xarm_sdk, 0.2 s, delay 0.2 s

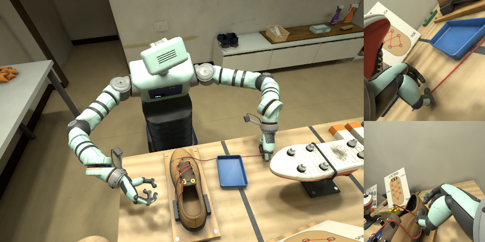R 782 -106 137, 5 95 -31, 100 -3 7, 6, tips 15 26 91, 15 53 92, 5 37 62. L 685 321 17, 0 0 -100, -98 19 0, 7, tips 14 -25 90, 15 -54 92, 5 -37 62. Base. Camera 1032 -52 705, -67 10 -74, 21 98 -6
right.set_servo_cartesian([782.0, -106.3, 137.2, 166.8, -71.6, 100.8])
right.set_gripper_position(67)
right.move_thumb(14.9, 25.7, 90.5)
right.move_index(14.9, 52.8, 91.8)
right.move_middle(5.1, 36.5, 62.3)
left.set_servo_cartesian([685.0, 321.2, 16.5, -180.0, -0.2, -100.9])
left.set_gripper_position(76)
left.move_thumb(14.5, -25.4, 90.4)
left.move_index(14.6, -53.9, 91.8)
left.move_middle(5.1, -36.6, 62.2)
base.move(0.0, 0.0, 0.0)

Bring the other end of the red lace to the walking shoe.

right.set_servo_cartesian([781.8, -106.4, 137.3, 166.8, -71.7, 100.8])
right.set_gripper_position(71)
right.move_thumb(14.9, 25.3, 90.5)
right.move_index(14.8, 52.7, 91.7)
right.move_middle(5.6, 36.9, 62.6)
left.set_servo_cartesian([681.4, 320.8, 9.8, -180.2, 0.3, -100.4])
left.set_gripper_position(67)
left.move_thumb(14.5, -26.4, 90.4)
left.move_index(14.6, -53.5, 91.7)
left.move_middle(4.7, -37.1, 62.0)
base.move(0.1, 0.1, 0.0)
